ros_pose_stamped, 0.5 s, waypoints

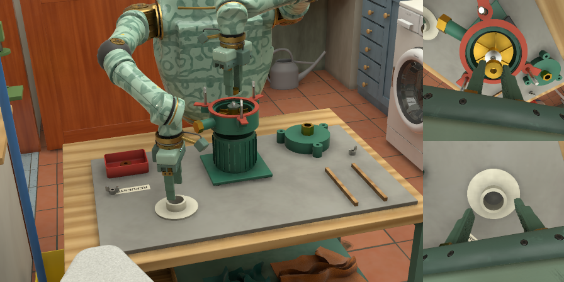R 645 -256 76, 0 1 -100, 92 -39 0, 70. L 490 -55 256, -1 0 -100, -60 80 1, 27. Base. Camera 1910 -436 836, -87 19 -45, 24 97 -4
right_pose: {position: {x: 0.6452, y: -0.2564, z: 0.0759}, orientation: {x: -0.834, y: -0.552, z: -0.004, w: 0.004}}
right_gripper: {position: 0.0696}
left_pose: {position: {x: 0.4903, y: -0.0550, z: 0.2560}, orientation: {x: 0.314, y: -0.949, z: -0.003, w: 0.004}}
left_gripper: {position: 0.0270}
base: {forward: 0.0000, left: 0.0000, turn_left: 0.000}

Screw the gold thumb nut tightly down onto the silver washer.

left_pose: {position: {x: 0.4904, y: -0.0554, z: 0.2313}, orientation: {x: 0.314, y: -0.949, z: -0.003, w: 0.004}}
left_gripper: {position: 0.0003}
base: {forward: 0.0001, left: 0.0000, turn_left: 0.000}
